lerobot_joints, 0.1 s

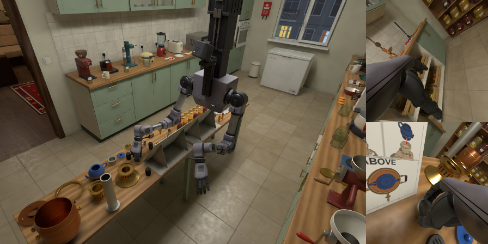R joints 15 8 89 27 -72 -31, 552 -272 20, 0 0 -100, 86 50 0, 44, tips 15 17 124, 23 76 125, 5 76 125, -11 40 65, -27 38 58. L joints 14 5 112 153 89 -158, 540 286 137, 4 25 -97, -83 -53 -17, 96, tips 15 12 123, 26 -105 124, 5 -106 125, -16 -106 122, -40 -102 103. Torso joints 427. Base. Camera 1229 675 1117, -66 -51 -55, -63 77 4
{"right_j1.pos": 15.3, "right_j2.pos": 8.4, "right_j3.pos": 88.7, "right_j4.pos": 27.2, "right_j5.pos": -72.1, "right_j6.pos": -31.1, "right_grip.pos": 46, "right_thumb_x.pos": 14.9, "right_thumb_y.pos": 16.6, "right_thumb_z.pos": 124.3, "right_index_x.pos": 23.1, "right_index_y.pos": 75.6, "right_index_z.pos": 125.1, "right_middle_x.pos": 5.0, "right_middle_y.pos": 76.3, "right_middle_z.pos": 125.2, "right_ring_x.pos": -11.3, "right_ring_y.pos": 40.2, "right_ring_z.pos": 64.7, "right_little_x.pos": -27.1, "right_little_y.pos": 37.7, "right_little_z.pos": 58.4, "left_j1.pos": 13.7, "left_j2.pos": 5.2, "left_j3.pos": 111.9, "left_j4.pos": 153.2, "left_j5.pos": 88.6, "left_j6.pos": -158.2, "left_grip.pos": 100, "left_thumb_x.pos": 15.0, "left_thumb_y.pos": 12.0, "left_thumb_z.pos": 123.1, "left_index_x.pos": 25.9, "left_index_y.pos": -105.4, "left_index_z.pos": 124.4, "left_middle_x.pos": 5.0, "left_middle_y.pos": -106.2, "left_middle_z.pos": 125.3, "left_ring_x.pos": -16.1, "left_ring_y.pos": -106.3, "left_ring_z.pos": 121.7, "left_little_x.pos": -39.7, "left_little_y.pos": -102.0, "left_little_z.pos": 103.2, "t1.pos": 426.9, "forward.pos": 0.0, "left.pos": 0.0, "turn_left.pos": 0.0}

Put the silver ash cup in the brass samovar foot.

{"right_j1.pos": 15.3, "right_j2.pos": 8.4, "right_j3.pos": 88.7, "right_j4.pos": 27.2, "right_j5.pos": -72.1, "right_j6.pos": -31.1, "right_grip.pos": 30, "right_thumb_x.pos": 15.9, "right_thumb_y.pos": 31.6, "right_thumb_z.pos": 122.3, "right_index_x.pos": 22.1, "right_index_y.pos": 67.6, "right_index_z.pos": 124.1, "right_middle_x.pos": 5.0, "right_middle_y.pos": 68.3, "right_middle_z.pos": 123.2, "right_ring_x.pos": -11.3, "right_ring_y.pos": 40.2, "right_ring_z.pos": 61.7, "right_little_x.pos": -27.0, "right_little_y.pos": 37.6, "right_little_z.pos": 56.5, "left_j1.pos": 13.7, "left_j2.pos": 5.2, "left_j3.pos": 111.9, "left_j4.pos": 153.2, "left_j5.pos": 88.6, "left_j6.pos": -158.2, "left_grip.pos": 100, "left_thumb_x.pos": 15.0, "left_thumb_y.pos": 12.0, "left_thumb_z.pos": 123.1, "left_index_x.pos": 25.9, "left_index_y.pos": -105.4, "left_index_z.pos": 124.4, "left_middle_x.pos": 5.0, "left_middle_y.pos": -106.2, "left_middle_z.pos": 125.3, "left_ring_x.pos": -16.1, "left_ring_y.pos": -106.3, "left_ring_z.pos": 121.7, "left_little_x.pos": -39.7, "left_little_y.pos": -102.0, "left_little_z.pos": 103.2, "t1.pos": 427.0, "forward.pos": 0.0, "left.pos": 0.0, "turn_left.pos": 0.0}
